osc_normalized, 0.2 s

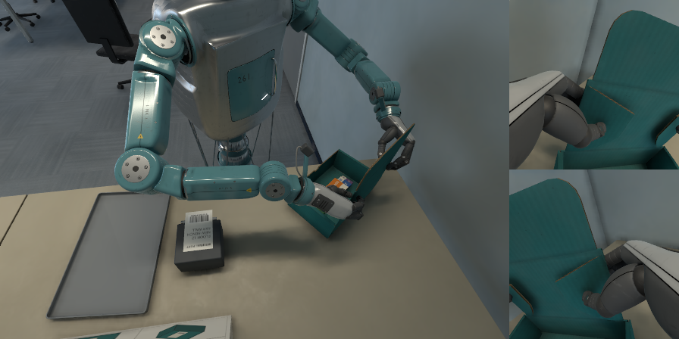R 588 -90 957, 13 84 -53, 99 -15 0, 7, tips 14 39 121, 24 60 125, 4 62 124. L 591 78 957, 11 -84 -53, -99 -13 0, 8, tips 14 -38 122, 20 -60 125, 4 -62 125. Base. Camera 645 -483 1464, -45 43 -78, 69 72 0

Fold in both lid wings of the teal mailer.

[-0.010, -0.059, 0.003, 0.000, 0.000, 0.000, 0.54, 0.005, -0.091, 0.010, -0.002, 0.065, 0.002, 0.000, 0.065, 0.005, -0.009, 0.062, 0.002, 0.000, 0.000, 0.000, 0.51, -0.002, 0.095, 0.010, -0.002, -0.068, 0.002, 0.000, -0.062, 0.001, 0.000, 0.000, 0.000]
